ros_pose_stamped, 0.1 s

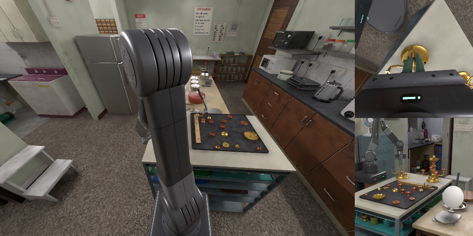R 358 117 106, 9 -9 -99, 69 72 0, 9. Base. Camera -83 7 679, 79 6 -61, 7 -100 0
pose: {position: {x: 0.3584, y: 0.1166, z: 0.1057}, orientation: {x: 0.371, y: 0.926, z: -0.025, w: 0.058}}
gripper: {position: 0.0086}
base: {forward: 0.0000, left: 0.0000, turn_left: 0.000}

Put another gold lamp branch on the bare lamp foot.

pose: {position: {x: 0.3598, y: 0.1153, z: 0.1054}, orientation: {x: 0.371, y: 0.927, z: -0.025, w: 0.058}}
gripper: {position: 0.0000}
base: {forward: 0.0002, left: -0.0001, turn_left: 0.000}
